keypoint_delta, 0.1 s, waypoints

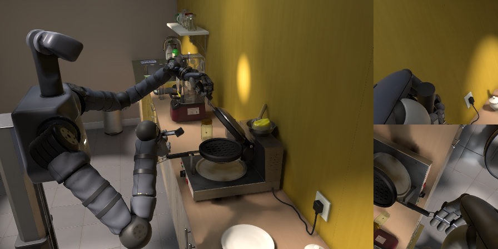R -93 544 1111, 11 8 99, 8 99 -9, 33, tips 15 23 124, 21 70 125, 4 71 126, -12 71 122, -28 74 110. L 71 445 1358, 36 76 -55, -76 57 30, 0, tips 16 -42 122, 21 -52 124, 4 -55 124, -13 -62 122, -28 -54 109. Camera 1773, -1 40 92, 100 2 0

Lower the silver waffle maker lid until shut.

R473596534546513491521503494t500500500i500500500m500500499r500500500l500500500 L437558485509505515502503506t500502501i500499501m500498501r500502499l500500500
